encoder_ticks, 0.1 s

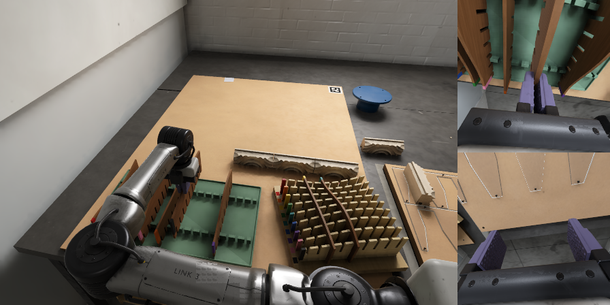R joints 84 76 -70 128 97 -101 52, 379 -360 220, 0 0 -100, 0 -100 0, 94. L joints 82 93 -80 100 -89 91 7, 379 603 167, 0 0 -100, 1 -100 0, 6. Torso joints 242. Camera -130 357 756, 75 16 -64, 20 -98 -1
2998,2915,1247,3501,3151,894,2638,94,2976,3106,1137,3181,1033,3088,2130,6,242

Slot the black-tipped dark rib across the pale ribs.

2998,2915,1247,3501,3151,894,2639,94,2979,3105,1142,3184,1034,3095,2126,0,242
